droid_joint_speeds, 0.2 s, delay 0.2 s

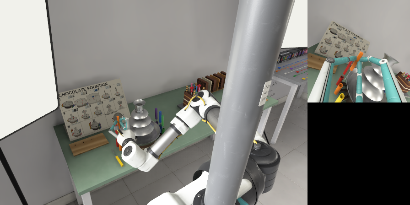R joints 86 31 -129 109 -10 -95 -142, 709 -139 225, 96 -24 -11, -25 -97 0, 7, tips 0 -14 199, 5 6 198, -5 6 197. Torso joints 391. Base. Camera -152 229 907, 70 -48 -52, -56 -83 1

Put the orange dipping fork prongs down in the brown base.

[-0.30, -0.01, 0.14, -0.25, -0.20, 0.10, -0.02, 1.00, 0.000, 0.000, 0.000, 0.000, 0.000, 0.000, 0.000, 0.000, 0.000, -0.003, 0.000, 0.000, 0.00]
